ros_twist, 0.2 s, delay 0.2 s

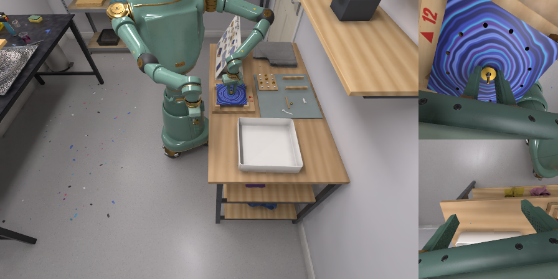R 613 -82 1013, 0 0 -100, -97 23 0, 110. L 364 239 871, -1 0 -100, -17 -98 0, 25. Base. Camera 1249 -270 1797, -54 22 -82, 39 92 -2

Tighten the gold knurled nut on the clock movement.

right_twist: {linear: {x: -0.005, y: -0.018, z: -0.009}, angular: {x: 0.00, y: 0.00, z: 0.15}}
right_gripper: {position: 0.110}
left_twist: {linear: {x: 0.000, y: 0.000, z: 0.000}, angular: {x: 0.00, y: 0.00, z: 0.00}}
left_gripper: {position: 0.000}
cmd_vel: {linear: {x: 0.000, y: 0.000}, angular: {z: 0.00}}
